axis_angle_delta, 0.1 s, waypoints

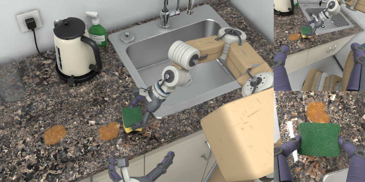R 398 -273 964, 51 30 -81, 50 -87 -1, 61, tips 0 -40 146, 0 38 147. L 276 -13 1206, 15 -86 -48, -91 -31 27, 126, tips 0 75 146, 0 -74 147. Camera 142 339 1941, 23 -58 -78, -94 -35 -1

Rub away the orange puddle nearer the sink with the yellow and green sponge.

right position: 6.3 4.5 0.0; rotation: 0.01 -0.09 -1.00 9.1; gripper: 5.1; thumb: 0.0 0.3 -0.1; index: 0.0 -0.3 0.0
left position: 0.0 0.0 0.0; rotation: -0.89 -0.27 -0.37 0.1
